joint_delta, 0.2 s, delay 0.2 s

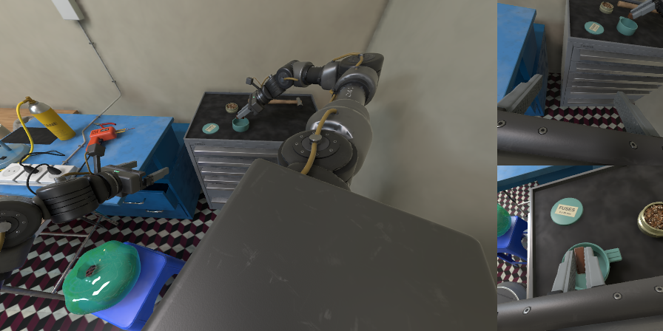R joints 76 99 -92 86 -32 28 -114, 441 -677 73, 67 29 -68, 40 -92 0, 14. L joints 63 -3 -59 87 -55 -25 -109, 521 -228 118, 19 -83 -53, -97 -23 0, 105. Torso joints 680. Camera 86 -69 532, 29 -57 -76, -89 -46 0

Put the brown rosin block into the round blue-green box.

R478477448482579501514497 L500500500501500500500500
